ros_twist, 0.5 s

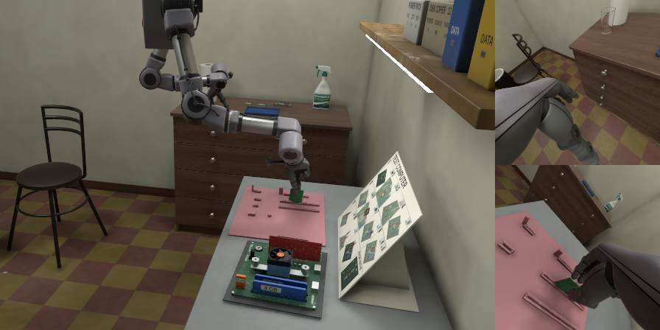R 445 -408 65, 21 -5 -98, 26 97 1, 17, tips 15 31 124, 22 63 125, 5 64 125, -11 40 66, -27 38 60. L 219 359 139, 39 3 -92, 69 -67 27, 96, tips 15 12 123, 26 -105 124, 5 -106 125, -16 -106 122, -40 -102 103. Base. Camera 89 -1758 713, 12 92 -38, 99 -11 4

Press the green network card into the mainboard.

right_twist: {linear: {x: 0.000, y: 0.000, z: 0.000}, angular: {x: 0.00, y: 0.00, z: 0.00}}
right_gripper: {position: 0.000}
right_thumb: {thumb_x: 0.000, thumb_y: 0.015, thumb_z: 0.000}
right_index: {index_x: 0.000, index_y: -0.019, index_z: 0.000}
right_middle: {middle_x: 0.000, middle_y: -0.018, middle_z: 0.000}
right_ring: {ring_x: 0.000, ring_y: 0.000, ring_z: 0.000}
right_little: {little_x: 0.000, little_y: 0.000, little_z: 0.000}
left_twist: {linear: {x: 0.000, y: 0.000, z: 0.000}, angular: {x: 0.00, y: 0.00, z: 0.00}}
left_gripper: {position: 0.096}
left_thumb: {thumb_x: 0.000, thumb_y: 0.000, thumb_z: 0.000}
left_index: {index_x: 0.000, index_y: 0.000, index_z: 0.000}
left_middle: {middle_x: 0.000, middle_y: 0.000, middle_z: 0.000}
left_ring: {ring_x: 0.000, ring_y: 0.000, ring_z: 0.000}
left_little: {little_x: 0.000, little_y: 0.000, little_z: 0.000}
cmd_vel: {linear: {x: 0.000, y: 0.000}, angular: {z: 0.000}}
